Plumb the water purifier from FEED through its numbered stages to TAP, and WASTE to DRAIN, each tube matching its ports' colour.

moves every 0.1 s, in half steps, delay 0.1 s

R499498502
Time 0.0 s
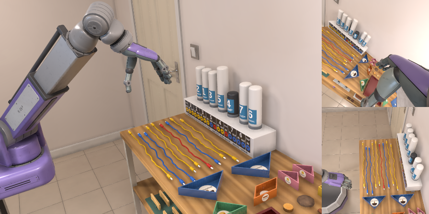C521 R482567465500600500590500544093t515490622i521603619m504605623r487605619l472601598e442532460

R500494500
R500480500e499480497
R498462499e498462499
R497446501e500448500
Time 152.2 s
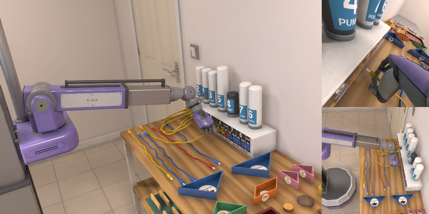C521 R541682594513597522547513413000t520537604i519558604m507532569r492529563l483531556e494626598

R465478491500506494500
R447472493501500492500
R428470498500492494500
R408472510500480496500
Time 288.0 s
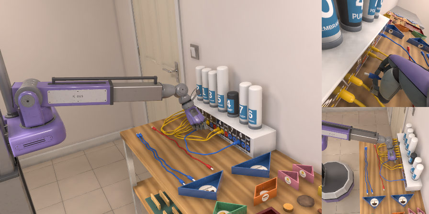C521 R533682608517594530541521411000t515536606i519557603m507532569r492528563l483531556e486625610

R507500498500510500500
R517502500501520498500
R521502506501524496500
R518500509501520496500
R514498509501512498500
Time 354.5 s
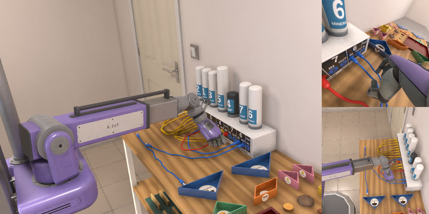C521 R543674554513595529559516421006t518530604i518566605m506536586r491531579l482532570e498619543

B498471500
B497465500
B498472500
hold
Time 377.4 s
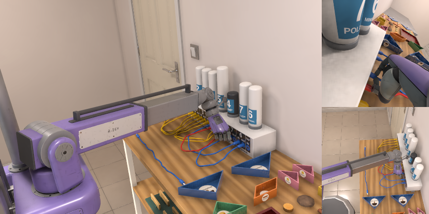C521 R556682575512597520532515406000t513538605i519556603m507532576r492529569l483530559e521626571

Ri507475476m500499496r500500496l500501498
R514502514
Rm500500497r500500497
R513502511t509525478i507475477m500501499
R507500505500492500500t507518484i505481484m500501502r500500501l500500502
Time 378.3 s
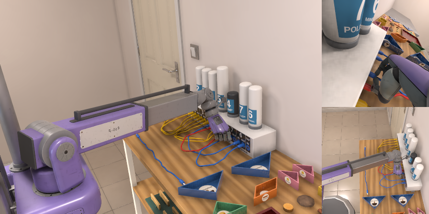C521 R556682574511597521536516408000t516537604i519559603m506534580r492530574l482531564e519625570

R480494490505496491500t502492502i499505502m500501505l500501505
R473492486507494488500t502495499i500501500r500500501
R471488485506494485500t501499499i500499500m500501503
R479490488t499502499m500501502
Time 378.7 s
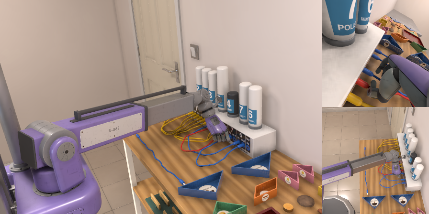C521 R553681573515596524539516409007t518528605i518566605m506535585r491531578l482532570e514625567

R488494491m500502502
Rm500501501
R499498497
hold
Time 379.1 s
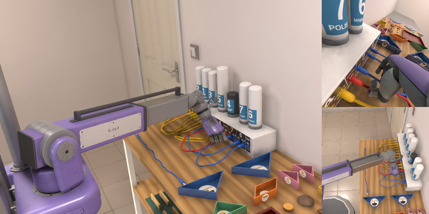C521 R550680572519595525541515410005t517530604i518565605m506536587r491531579l482532570e509625564

R497494497i500501500
R491488495t500499500
R479480494500498500500
R463474495500494500500
R441470503500484500500
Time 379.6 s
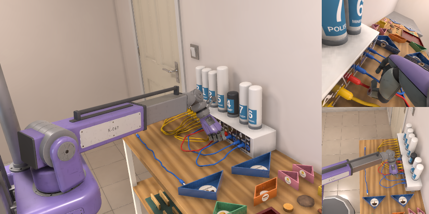C521 R548678572519595525542515411006t517529604i518566605m506536587r491531579l482532570e508624564

R420472515500472500500
R400478528500460500500
R384488542501450498500
R376494551499442497500
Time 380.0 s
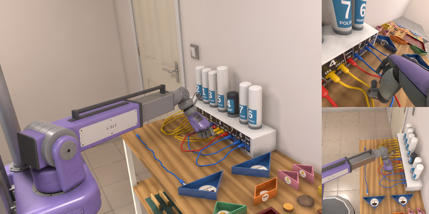C521 R529674577513595528562515423007t517529604i518566605m506536587r491531579l482532570e488619561

R373498554498440499500
R373498554500440500500
R373498554500440500500
R372498556501440498500
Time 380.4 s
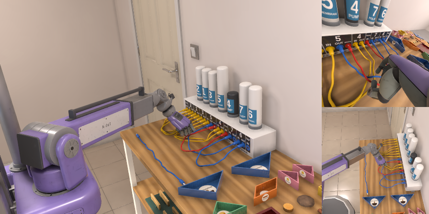C521 R504674588502595530587513453007t517529604i518566605m506536587r491531579l482532570e465619560

R374498557501440498500
R374500557500440500500
R374502555500440500500
R376508556500442500500
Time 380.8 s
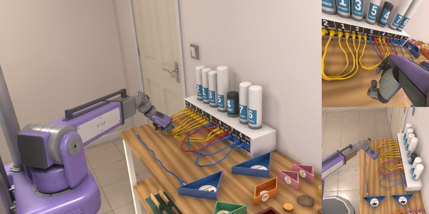C521 R479674599492596528599511490007t517529604i518566605m506536587r491531579l482532570e447619560

R379514555502442501500
R391520551502448501500
R406524544502454501500
R428524533502464501500
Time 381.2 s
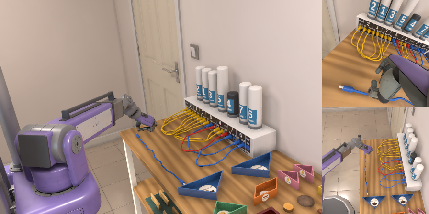C521 R458677609484596524596510525007t517529604i518566605m506536587r491531579l482532570e434623562

R451520522502476501500
R472512511502486501500
R490504505
hold
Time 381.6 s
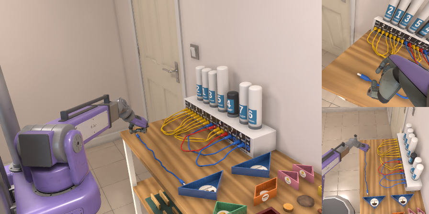C521 R451680612481596522593510536007t517529604i518566605m506536587r491531579l482532570e431625563

hold
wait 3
R503498499
hold
hold
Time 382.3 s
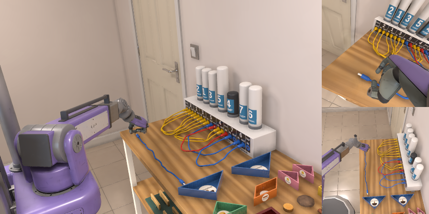C521 R451680612481596522593510536007t517529604i518566605m506536587r491531579l482532570e431625563

hold
R499504504
R495510509
R492520516
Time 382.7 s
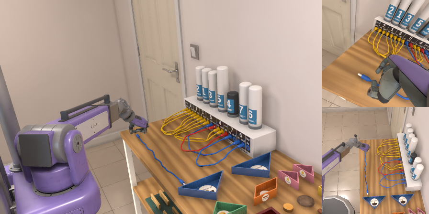C521 R451681612481596522593510536007t517529604i518566605m506536587r491531579l482532570e431625563

R491528518
R492530516
R494528511500502500500
R496524505
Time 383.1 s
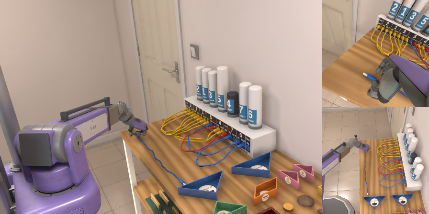C521 R449687616481596522593510536007t517529604i518566605m506536587r491531579l482532570e430631567

R499520502
R500514500
R501508498
hold
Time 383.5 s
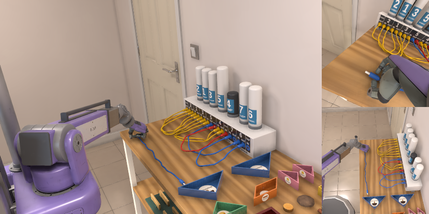C521 R449690617481596523593510535007t517529604i518566605m506536587r491531579l482532570e429634568

hold
Rt500502499i500499500
Rt500505500i500496500
hold
Rt500504500i500496500
Ri500496500
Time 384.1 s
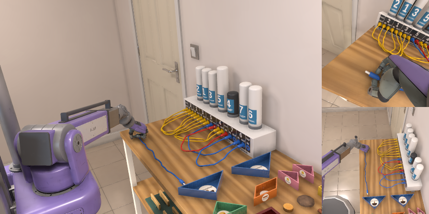C521 R449690616481596523593510535001t517533604i518562604m506536587r491531579l482532570e429634568

R501500498t500502500i500496500
Rt501502498i501496498m500500499r500500499
Rt502513491i503487491m500499496r500499496l501500498
Rt503523484i505479483m500498496l501499496
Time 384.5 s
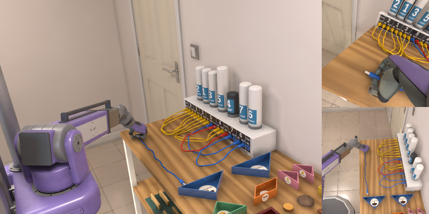C521 R449691616481596522593510535000t517534604i519560604m506536587r491531579l482532570e429634568

Rt504524483i506478481m500498496r500499496l502499496
Rt503523485i505480485m500498496r500499496l502500496
Rt502520487i503485490m500498496r500499496l502500496
Rt501516490i502489494m500499496r500499496l501499496
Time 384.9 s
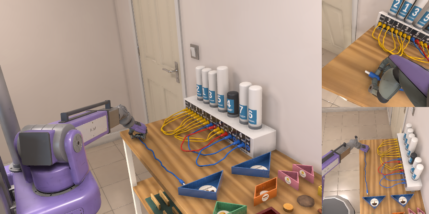C521 R449691616481596522593510535000t518536604i519556602m507534581r491530574l483531565e429634568

Rt501515490i502489494m500499496r500499496l500499496
Rt502518487i503486491m500499496r500499496l500499496
Rt502520485i503483488m500499496r500499496
Rt503522483i504481486m500499496r500499496l501500497
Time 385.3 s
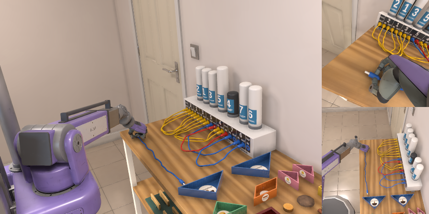C521 R449690616481596522593510535000t518536605i519557603m507532576r491529570l483530560e429634568

R501498498t503526479i505479483m500500496r500500496
R501494498t504527477i506478481r500500496l500501499
R501482498m500500497
R501468498m500501497r500500497
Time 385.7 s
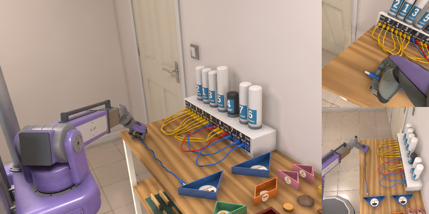C521 R449690616481596522593510535000t517537605i519557603m507532572r492528566l484531557e429633568

R501450498502502501500
R502430494504504501500
R505408491509512504500
R509388486518520504500
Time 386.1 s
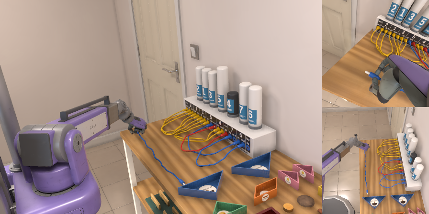C521 R449680616481595524594510534000t517537605i519557603m507533570r492528565l483531556e429623566

R513374482525530507500
R515364478531538508500
R517358477534542506500
R517354477535544503500
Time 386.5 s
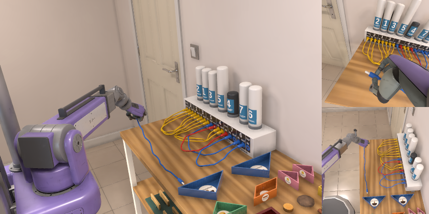C521 R452656614483589543598511516000t517537605i519557603m507533570r492528565l483531556e428606558

R517354477536544501500
R517354477537542499500t504526476i505478482r500501498
R517354477537542497500
R519354477537544493500
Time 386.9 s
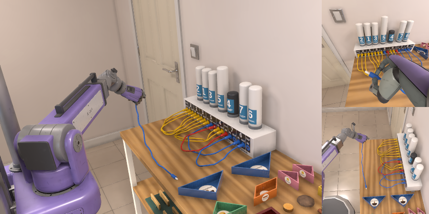C521 R456628610498576565599511490000t517537605i519557603m507533570r492529565l483531556e424589552

R519356479536544490500
R519354479537544488500
R519354477537544488500
R519352477535544486500
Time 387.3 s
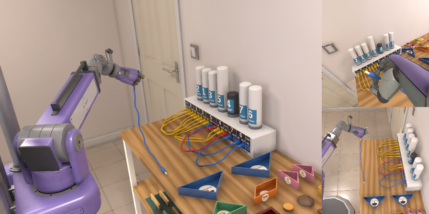C521 R460600606523559578593510465000t517537605i519557603m507533570r492529564l483531556e418574551

R523362479532546484500
R531376480528548483500
R545402478521552484500
R562432478514556486500
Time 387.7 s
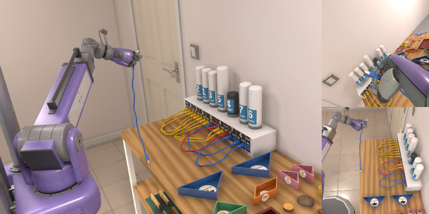C521 R466574602550540576580511441000t517537605i519557603m507533570r492529564l483531556e415561557

R579462478508560490500
R591482479504564495500
R596494478501566498500
R598500479500566500500t504526475i505478483
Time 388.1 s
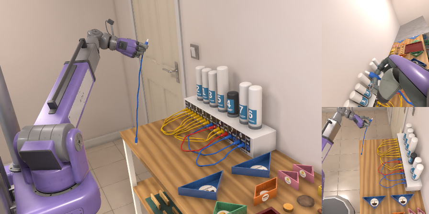C521 R481567597578534553553511416000t517537605i519557603m507533570r492529564l483531556e425558572

R595510476499562502500
R588524471498554506500
R577548461496542511500
R565574452497528518500
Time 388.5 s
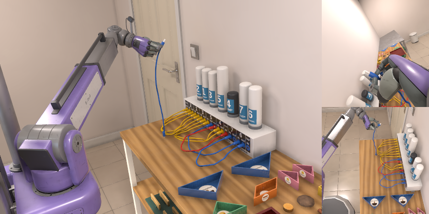C521 R499570592591536520517511402000t517537605i519557603m507533570r492529564l483531556e443560586

R554600443497516525500t504525477i505480485r500500498l501500500
R545614438498508529500t504525476i505479484
R541622436497504531500t504526475i505478483
R539624436499502532500
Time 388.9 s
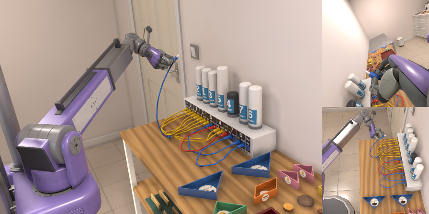C521 R509590581586550510505510401000t518537605i519557603m507533570r492529564l483531556e456572579

R539624436499502532500l500500501
R539622436501502532500
R544622435501500532500
R550622436502496533500
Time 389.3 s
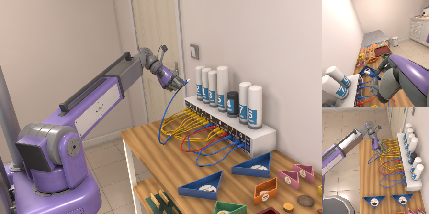C521 R516615569574567508502510401000t517537605i519557603m507533570r492529564l483531556e467586569

R557618434503490531500
R565614435505480532500
R573610436507472533500
R582608437509466533500
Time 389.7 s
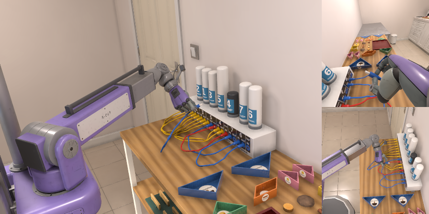C521 R526636559560579514506513401000t517537605i519557603m507533570r492529564l483531556e477596558

R584606436509464533500
R584604436507462533500
R584600442503464531500
R580594451503466527500
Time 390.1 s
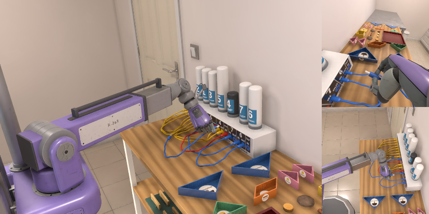C521 R543660546533589531527522406000t517537605i519557603m507533570r492529564l483531556e499610537

R575584464500472522500t505526474i505479484
R570570479501480515500
R561554497501488509500
R550540508500494504500
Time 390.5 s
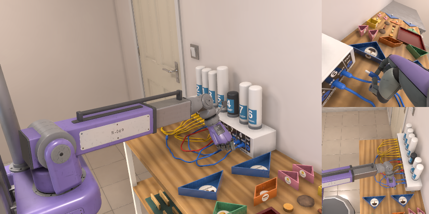C521 R556676541516592535539527412000t519537604i519557603m507533570r492529564l483531556e516620531

R538526512
R526516510
R513508505t502524479i504482488m500500499l501500500
Rt501520483i503485492m500499498r500499497l500500499
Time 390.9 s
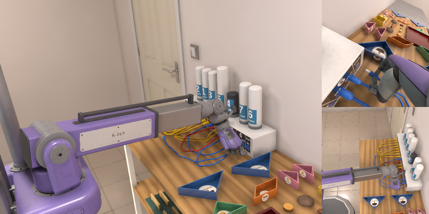C521 R563681543514592536540528413000t520537604i519557603m507533570r492529564l483531556e522624534

R501498498t500516486i502489495
Rt500514488i502491496m500500499r500500498
Ri502489494l501500501
Rt500513489i501487492m500501501r499501500
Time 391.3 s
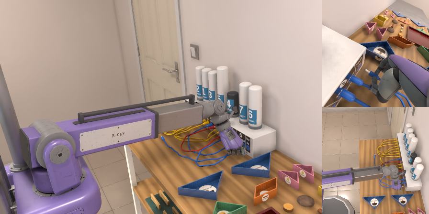C521 R563682543514592536540528413000t519538604i520560606m507532568r492528562l483531555e522624534

hold
hold
R496496499
hold
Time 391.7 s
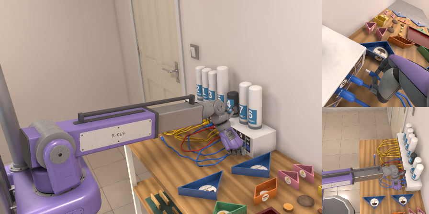C521 R563682543514592536540528413000t519537603i518560605m507532570r492529563l483531555e522624534

hold
hold
R509502499499494502500
R516504502499490504500
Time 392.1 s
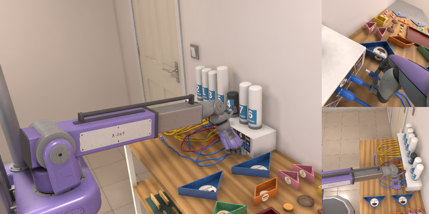C521 R563681543514592536540528413000t519537603i519560605m507532570r492529563l483531555e522624534

R522502504499488504500t501512490i503487492l501500502
R519498505499490504500
R516496504
R514498503
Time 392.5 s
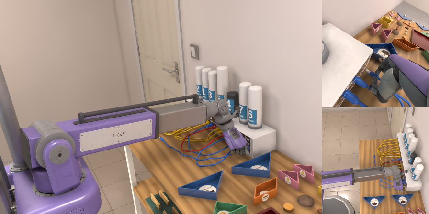C521 R567682545508593535546528415000t519537603i519560605m507532570r492529563l483531556e527624534

R509498504
R509498504
hold
Rt500512491r500500499
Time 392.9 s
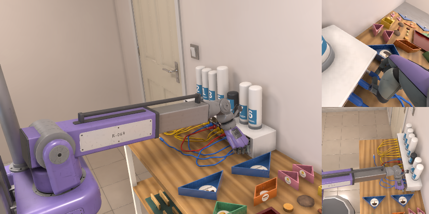C521 R569682546508593535546528415000t519537603i519560605m507532570r492529563l483531556e528624535

Rt500515489i503484489
Rt501517487i504482487
Rt502520485i505480485
Rt502522482i504478482
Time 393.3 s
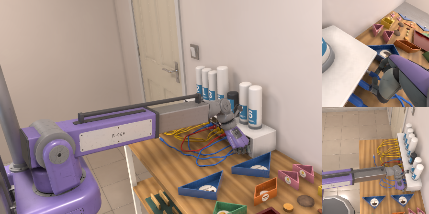C521 R569682545509593535545528415000t518537604i519559604m507533570r492529564l483531556e528624535

Rt503524480i506477481
Rt503525478i506476480
Ri506477481
Rt503526477
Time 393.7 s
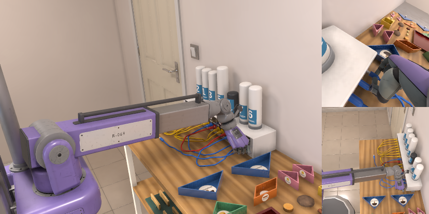C521 R569682545509593535545528415000t518537604i519557603m507533570r492529564l483531556e528624535

hold
R503498499
R506498500
R509496504
